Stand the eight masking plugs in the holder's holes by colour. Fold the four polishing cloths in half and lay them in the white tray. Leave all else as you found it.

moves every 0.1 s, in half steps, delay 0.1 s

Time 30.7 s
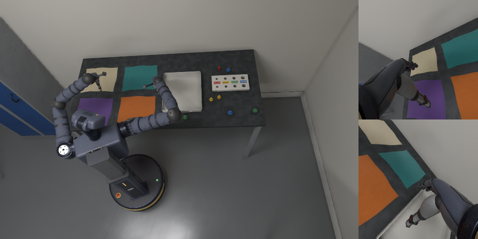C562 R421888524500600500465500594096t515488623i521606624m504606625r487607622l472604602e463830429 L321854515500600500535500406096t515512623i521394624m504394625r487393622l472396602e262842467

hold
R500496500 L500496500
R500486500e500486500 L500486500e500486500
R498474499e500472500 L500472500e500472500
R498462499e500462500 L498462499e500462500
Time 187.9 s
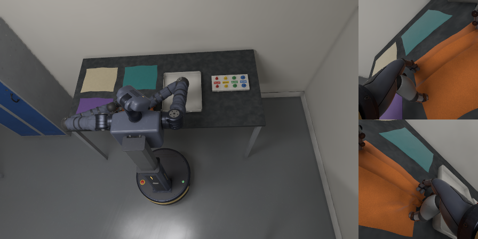C562 R401925503500600500501500600065t515507624i524587625m506587625r490541566l478539559e474854505 L345925504500600500498500400073t515497625i524409625m506409625r490460566l479460560e275862440

hold
hold
R501498511t500504500i500494500m500496500 L501498511t500497500i500505500m500504500
R502496523t500505500m500495500 L502496525t500496500m500505500
R503496534t500505500i500494500m500495500e509482502 L504496537i500505500m500505500
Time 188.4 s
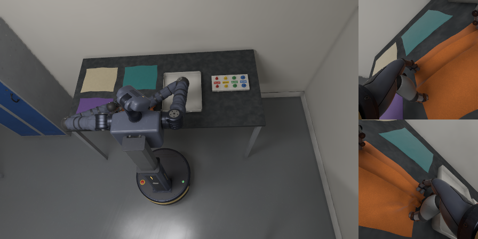C562 R401924504500600500502500600060t515509624i524584625m506585625r490541566l478539559e475853505 L345925505500600500498500400069t515496625i524412625m506411625r490460566l479460560e275863441

R501496540t500504500i500495500m500495500 L503496541t500496500i500505500m500505500
R504498539t500504500i500495500m500495500 L503496544t500496500i500505500m500505500
R504498537t500504500i500495500m500495500 L503498541i500505500m500505500
R503498534t500504500i500495500m500495500 L504498537t500496500i500505500m500505500
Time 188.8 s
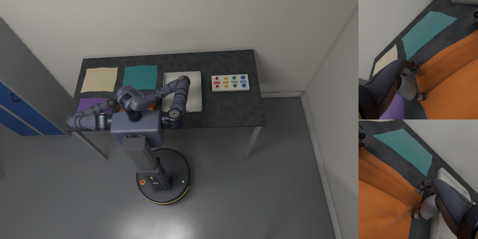C562 R402924512500600500502500600049t515514624i524577625m506578625r490541566l478539559e477850505 L346924514500600500498500400058t515491625i524418625m506418625r490460566l479460560e278867446

R503500528t500504500m500495500 L502500533t500496500i500505500m500505500
R503506528t500504500i500496500m500495500 L502502533t500496500i500505500m500505500
R501510527t500504500i500496500m500495500e502496501 L501506530t500496500i500505500m500505500
R502514523t500504500m500495500 L503510528t500496500i500505500m500505500
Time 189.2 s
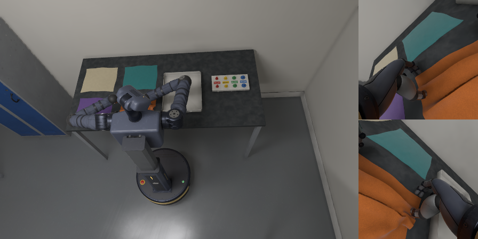C562 R403925520500600500502500600037t515519624i524571625m506571625r490541566l478539559e478850505 L346925522500600500498500400046t515486625i524425625m506425625r490460566l479460560e280870450

R503514518t500504500i500496500m500495500 L501514524t500495500i500505500m500505500
R503514513t500504500m500495500 L502514517t500495500i500505500m500505500
R501514506t500505500i500496500m500495500 L500512510t500495500i500505500m500505500
R500512503t500505500i500497500m500495500 L501512506t500495500i500505500m500505500e502500504
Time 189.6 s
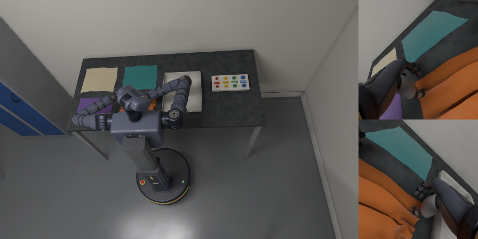C562 R403928522500600500501500600028t515523624i524568625m506566625r490541566l478539559e478851505 L346928526499600500498500400036t515481625i524431625m506430625r490460566l479460560e282872452

R500510500t500505500i500496501m500495500 L502512501t500495500i500505500m500505500
R500510500t500505500i500496501m500495500 L500510500t500495500i500505500m500505500
R500510500t500505500i500495500m500495500 L500510500t500495500i500505500m500505500
R500508500t500505500i500493500m500496500 L500508500t500494500i500505500m500505500
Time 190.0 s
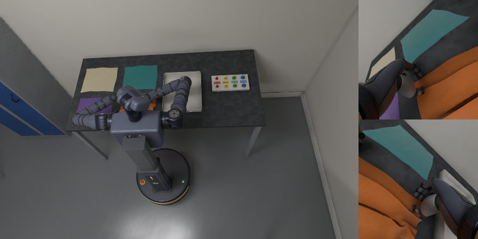C562 R403930523500600500502500600017t515529624i524563626m506560625r490541566l478539559e478852505 L346930527500600500498500400023t515475625i524437625m506436625r490460566l479460560e282872452

Rt500505500i500494500m500497500 L500506500t500494500i500505500m500505500
R500504500t500505500 Lt500493500i500505500m500505500
Lt500497499i500502500m500502500
Rt500511496i499493497m500493497r500500499l501500499 L499506502t501484496i499506498m500506498r500499498l500500499
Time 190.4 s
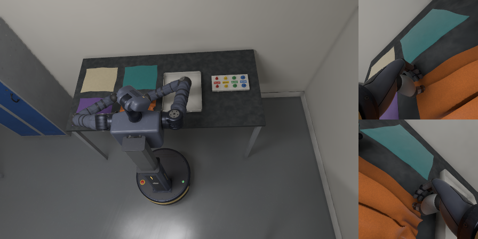C562 R403931523500600500502500600008t515534625i524557626m506557626r490541566l478539559e478853504 L346930527500600500498500400015t515472625i524443626m506443625r490460566l479460560e283872452

Rt502521492i498488496m499489495r500500497l501500497 Lt503472490i498512495m499511494r500500497l500500497
Rt502519493 Lt504466486i497515494m499514493
Rt501508497i499495498m500496498r500500497 Lt503477489r500500497l501500497
Rt500494503i501506502m501506503r499500502l500500502 Lt503483492i498509496m500507497r500500497l501499498
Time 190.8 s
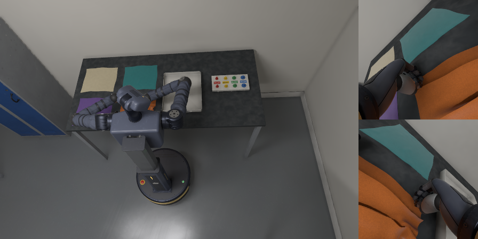C562 R403931523500600500502500600000t515544622i523551624m505550623r491540563l479539556e478853504 L346931527500600500498500400000t515455620i523449623m506451622r490460563l479460557e283873452

Ri501507502l500500502 Lt500508503i501496501m501495503r500500503l500501503
Ri500507502m500505502r500500502 Lt501498500i500502500m500500501r500500502l500501502
Ri501507502r500500501l500500502 Lt499507503i501496502m500496503r500500504l500501503
Rt500496501i500504501 Lt499504502i501495502m500495502
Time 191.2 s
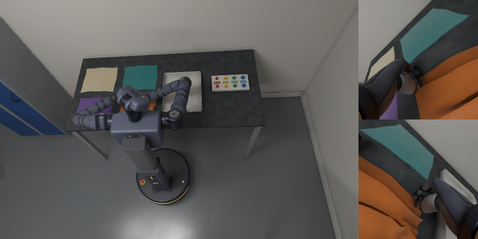C562 R403931523500600500502500600000t515540624i523556626m506554625r490540565l479539558e478853504 L346931527500600500498500400000t516458622i523449624m506449623r490460564l479461558e283873452

Rm500502501 Li501494502
R500502503t500496501 L500502503t500501501i501493502
R501502508t500496501i501501500m501502501 L501502508t500501501m500497501
R501502514t500495501 L500502513i501494502m500497501
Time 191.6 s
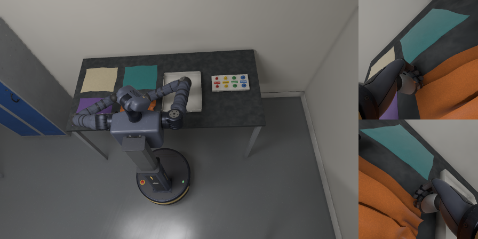C562 R403931523500600500501500600002t515539624i523557626m506555625r490540566l479539560e478853504 L346931527500600500498500400001t515462624i523447625m506445625r490460566l479461559e283873452

R502502520i500499500m501502501 L499504517i501494502
R501504524 L499504520
R501504527t501502500i500498500m499500500e499494502 L501504524i501495501
R503504528t501507498i500499499m499499499e499492502 L501504524t501497500
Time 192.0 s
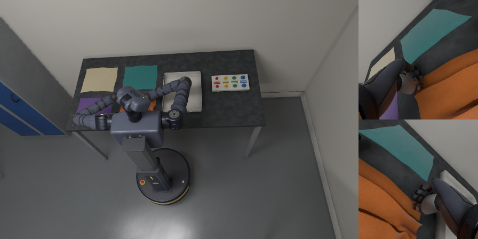C562 R403930526500600499501501600013t514529626i524557626m507557626r490540566l479539560e478852505 L346931530500600500498500400005t515464625i524444626m506443625r490460566l479461559e284874454

R503506528t501510498 L501504521t501498499m500500501
R504506527t501512498 L499504520t501496499m500501500
R501504527t501512498 L499506520i500502500
R501504530t501512497 L499504523i500503499
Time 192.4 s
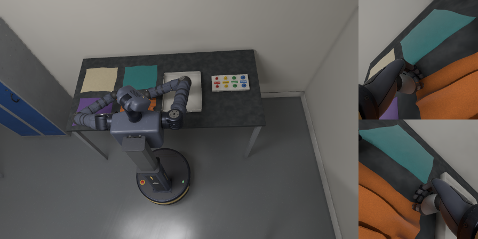C562 R403931531500600499501501600009t515532626i524556625m506556625r490540566l479539560e478851505 L346931534500600500498500400005t515463625i524441626m506445625r490460566l479461559e285874456

R501504527t501510497 L499504523t500497499i500502499
R501504524 L499504520
R501502524 L499504520t500494498
R501502524t500502499 L501504521
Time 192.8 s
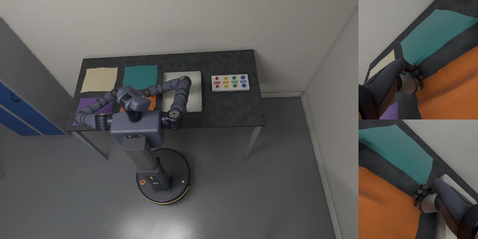C562 R403931537500600500502500600000t516542623i524556625m506556625r490540566l479539560e477851505 L347931538500600500498500400004t515464625i524444625m506444625r490460566l479461559e287875458

R499502523t500501500 L501504521t500495499
R499500523t500499500e492492504 L500504518
R501502524 L500504518t501496499
R501502521 L500504518
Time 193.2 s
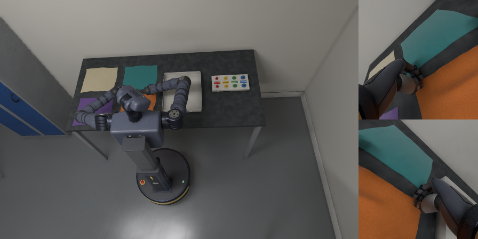C562 R403931541500600500501500600001t515540624i524556625m506556625r490540566l479539560e476850505 L347931542499600500498500400004t514463625i524444625m506444625r490460566l479461559e289876461

R500502516t501500500 L500504516t501494498
R500502513 L500504510t501495499
Rt501501500
hold
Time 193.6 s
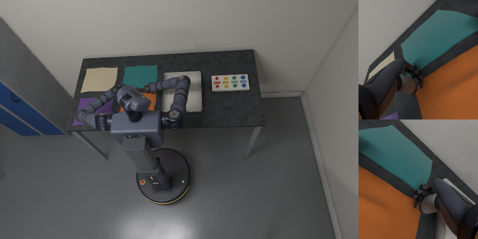C562 R403931544500600500502500600003t515538624i524556625m506556625r490540566l479539560e476850505 L347931544500600500498500400002t515461624i524444625m506444625r490460566l479461559e289876462

Lt501497499
hold
R499500502t500491500i500509500m500509500 L499502502t501507499i500492500m500491500
R500498500t500481500i500515500m500516500 L499498502t501519499i500484500m500483500
R500492500t500480500i500515500 L502492501t501521499
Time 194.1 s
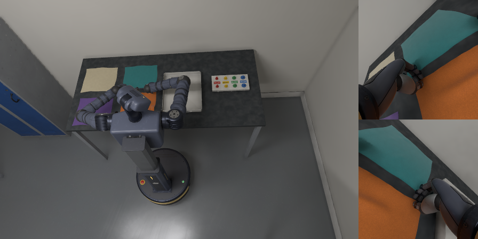C562 R403931544500600500502500600026t515526624i524567625m506567625r490540566l479539560e476850505 L346931544500600500498500400023t516471623i524433625m506433625r490460566l479461559e289876462

R501484498t500488500 L501484498t500515500
R501476493t500498500 L501476493t499504501
R500470484t500502500 L499470486
R499468470 L499468473
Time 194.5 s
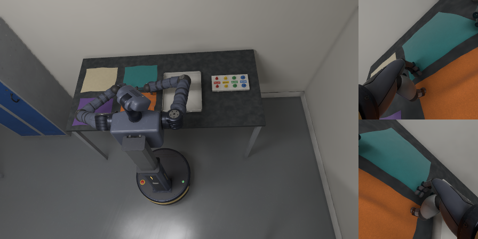C562 R403926542500600500502500600037t515520624i524573625m506572625r490540566l479539560e478848505 L347926542499600500498500400037t515480624i524428625m506427625r490460566l479461559e288874461

R498468455e506478502 L499466457
R499474445 L498474446t500499500e472474474
R500488443 L497488443
R501496446 L499498445
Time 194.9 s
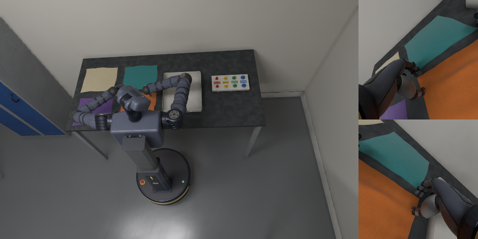C562 R403921531500600500502500600036t515521624i524573625m506572625r490540566l479539560e479845506 L346921532500600500498500400036t515479624i524428625m506427625r490460566l479461559e283870456

R499500445 L499500448
R497500443 L499500448
R499502442e492506501 L499500442
R499502448 L499500448
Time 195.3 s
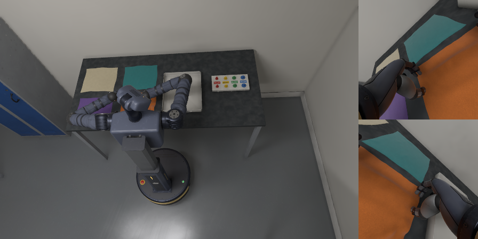C562 R403921519500600500502500600036t515521624i524573625m506572625r490540566l479539560e479846506 L346921520500600500498500400036t515479624i524428625m506427625r490460566l479461559e278867449

R499500460 L500500459
R499500476 L501500477
R500500490 L501500493
hold
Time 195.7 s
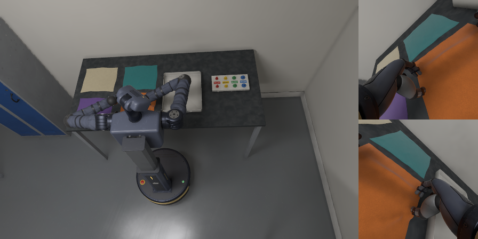C562 R403921513500600500502500600036t515521624i524573625m506572625r490540566l479539560e477848506 L346921514500600500498500400036t515479624i524428625m506427625r490460566l479461559e277865446

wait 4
L500500500
hold
hold
R501508498 L500508497
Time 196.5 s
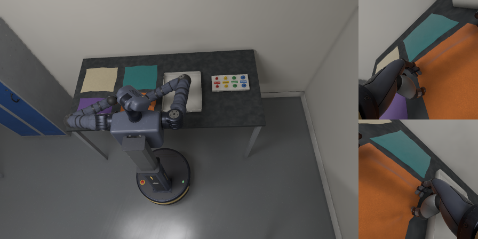C562 R403921513500600500502500600036t515521624i524573625m506572625r490540566l479539560e477848506 L346921514500600500498500400036t515479624i524428625m506427625r490460566l479461559e277865446

R500518497 L499518494
R501526496 L499526494
R502530494 L501528496
R501528496 L501526496
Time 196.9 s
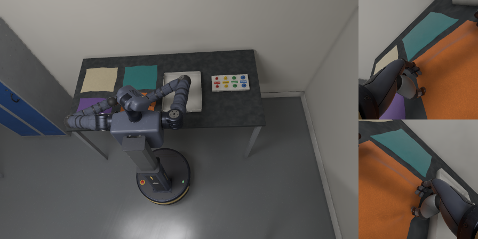C562 R403926512500600500502500600036t515521624i524573625m506572625r490540566l479539560e477851505 L346926513500600500498500400036t515479624i524428625m506427625r490460566l479461559e277867445

R500522497e493508499 L500524497
R500518497 L500518500
R500514500 L501514498
R500512500 L501512498
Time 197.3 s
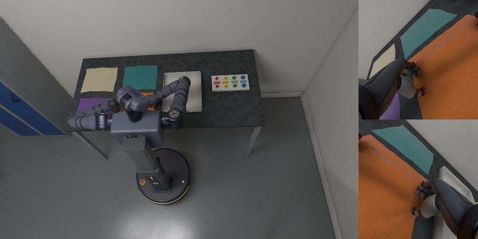C562 R403930512500600500501500600036t515521624i524573625m506572625r490540566l479539560e476853505 L346930513500600500498500400036t515479624i524428625m506427625r490460566l479461559e278868445

R502510501 L500510500
L500506500
R501504498
hold
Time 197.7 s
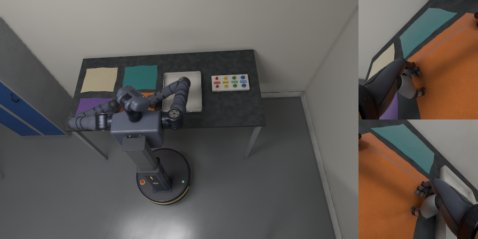C562 R403931512500600500502500600036t515521624i524573625m506572625r490540566l479539560e476854504 L346931513500600500498500400036t515479624i524428625m506427625r490460566l479461559e278869444

Li499499501
Rm500501500
hold
Rt500504500i500497500m500497500 Lt500496500i500503500m500504500
Rt500510500i500489500m500490500 Lt500490500i500505500m500510500
Rt501511498i499495499m500495499r500500499l500500499 Lm500507500
R502506501t502525493i498490497m500490496r500500497l500500497 Lt500495500i500506500m500505500
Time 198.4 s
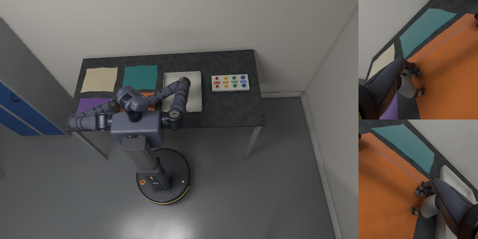C562 R403931511500600500501500600029t515523625i524567625m506567625r490540566l479539560e476854504 L346931513500600501498501400028t515474624i523429626m506433625r490460566l479461559e278869444

Rt503534487i498486495m500487494l501500497 Li500502500m500501500
Rt503528489r500500497 Lt501490497i499508498m500506498r500499499l500500499
Rt501513494m499492498r500500497l501501498 Lt502477492i499514496m500511495r500500497l500500498
Rt501507498i499493499l501501498 Lt503472489i498517495m499513494l501500497
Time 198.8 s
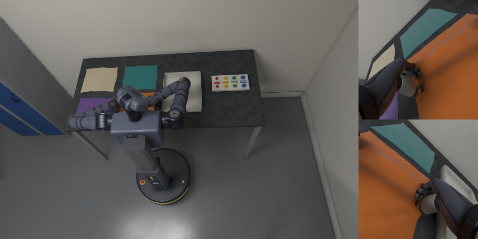C562 R403932512500600500502500600000t517550616i522558622m506555620r490540563l479539557e476854504 L346931513500600501498501400017t515467623i523432626m506439624r490460566l479461559e278869444

Rt498481508i501505503m500507505r500500504l500499503 Lt502481492m499509496r500500497
Rt499489506i501504502m501505504r500500504 Lt501490496i499508498m500505499r500500497l501499497
Rt499483506i502506503m501507504 Lt501494498i500505499m500504500
Ri502506503r500500501 L499504502t500497499i500504499m500503500r499500497l500500498
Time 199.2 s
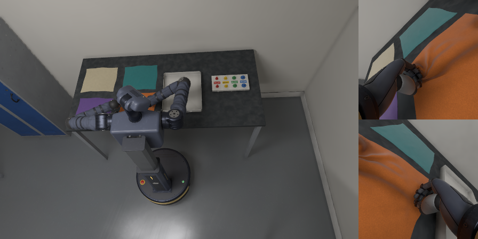C562 R403931512500600500502500600005t516539623i523559624m506559624r490540565l479539559e476854504 L346931512500600500498500400000t517455620i523440624m506444622r491460561l479460555e278869444

Rt499490502i501506502m500505502r500500501 Lt499500501i500503500m500502501r499500497l500500498
Rt499492502i501507502 Lt499503502i500501500m500500501l500500498
Rt499493501m500504501 Lt499505502i500500501m501499501r500499498l500499498
Rt500493501i501506501 Lt499504502l500499499
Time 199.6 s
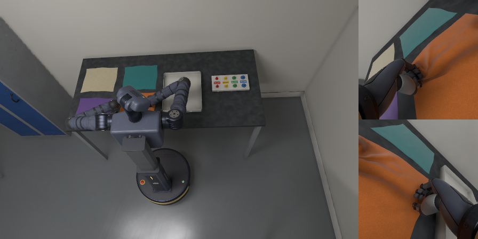C562 R403931512500600500502500600013t515534624i523561625m506562625r490540566l479539559e476854504 L346931513500600500498500400000t516458622i523441624m506446623r490460559l479460553e278869444

Rt500493501i501506501 Lt499504501m500498501r500498500l500499501
Ri501506501 Lt499503501i500498500m500498501r500499502l500500502
Rt500494501i501506501m501502501 Lr500500503l500501503
Lt500502501i500498501r500500503
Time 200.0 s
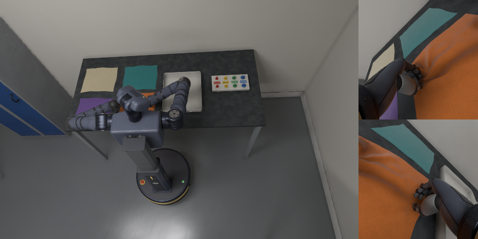C562 R403931512500600500502500600016t515532624i524562625m506563625r490540566l479539559e476854504 L346931513500600500498500400005t515463623i523441624m506444624r490459560l478460554e278869444

Lr500501503l501501502
Ll501500502
Ri501503501 Lr500500502
Lt501494499i500501500m500502500
Rt500496501 Lt502484494i499507498m500507497r500500499
